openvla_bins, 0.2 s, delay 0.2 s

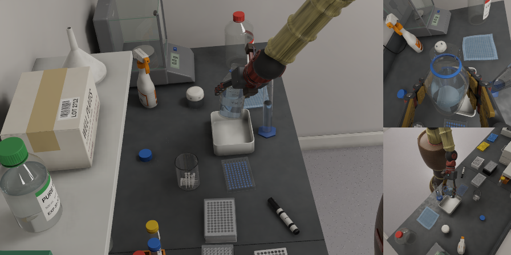R 121 -110 1519, -27 19 94, 96 -2 28, 70. Camera 1132, -8 -74 -66

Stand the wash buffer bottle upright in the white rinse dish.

127 138 143 150 137 119 119
